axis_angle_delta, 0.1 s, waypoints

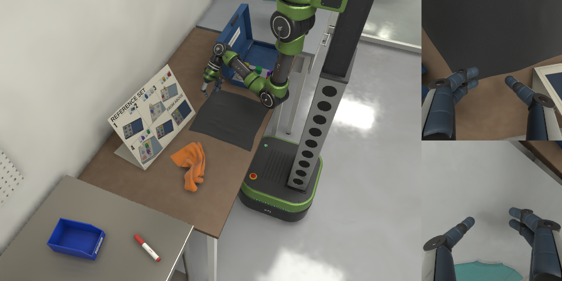R 253 -655 120, 19 4 -98, 84 51 18, 60, tips 0 -39 145, 12 38 146, -12 38 146. L 440 123 82, 0 1 -100, 43 90 0, 46, tips 0 32 146, 12 -31 147, -12 -31 147. Base. Camera -83 1350 1363, 25 -57 -78, -92 -39 -1

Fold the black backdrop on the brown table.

right position: -0.3 0.2 0.2; rotation: -0.74 -0.67 -0.03 0.2; gripper: 6.0; thumb: 0.0 0.0 0.0; index: 0.0 0.0 0.0; middle: 0.0 0.0 0.0
left position: -0.2 0.1 0.0; rotation: -0.59 -0.79 0.16 0.2; gripper: 4.6; thumb: 0.0 0.0 0.0; index: 0.0 0.0 0.0; middle: 0.0 0.0 0.0
base: -6.1 3.5 -0.2
